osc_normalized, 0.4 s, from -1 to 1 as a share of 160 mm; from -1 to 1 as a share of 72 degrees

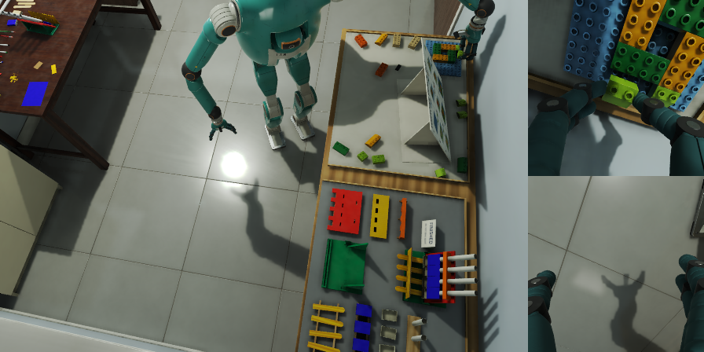R 73 -418 340, 0 -1 -100, 1 100 -1, 126, tips 0 -75 146, 12 74 147, -12 74 147. L 399 720 848, 7 -3 -100, -96 25 -8, 31, tips 0 25 146, 12 -16 149, -12 -29 147. Base. Camera 1305 -367 2304, -41 4 -91, 32 94 -10

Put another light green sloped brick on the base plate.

[0.000, 0.000, 0.000, 0.000, 0.000, 0.000, -1.00, 0.000, 0.000, 0.000, 0.000, 0.000, 0.000, 0.000, 0.000, 0.000, 0.003, 0.003, -0.008, -0.002, 0.000, 0.005, 0.75, 0.000, 0.000, 0.000, 0.000, 0.000, 0.000, 0.000, 0.000, 0.000, 0.000, 0.000, 0.000]
